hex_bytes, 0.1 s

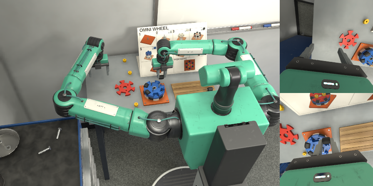R 133 1256 1201, 1 100 -1, 99 0 16, 27. L -216 1206 1164, 0 100 -1, 99 0 17, 85. Base. Camera 1362, 1 76 65, 100 -1 0

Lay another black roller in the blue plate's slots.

7F774A845800800800E158007FB8028008008003AE800800800
